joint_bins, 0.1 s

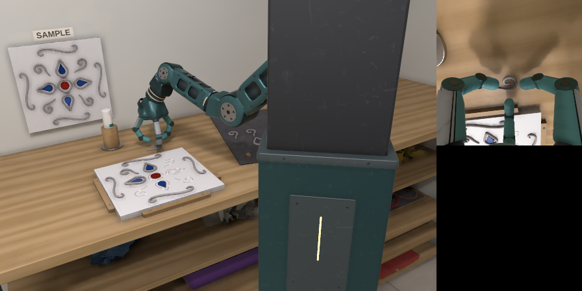R joints -62 40 70 19 -75 152, 311 517 17, 0 0 -100, 3 -100 0, 39, tips 0 -28 136, 24 14 136, -24 14 136. Torso joints 615. Base. Camera -808 30 538, 89 22 -41, 22 -97 -4

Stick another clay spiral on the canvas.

128 128 128 128 128 128 67 128 128 128 128 128 128 128 128 128 128 128 128 128
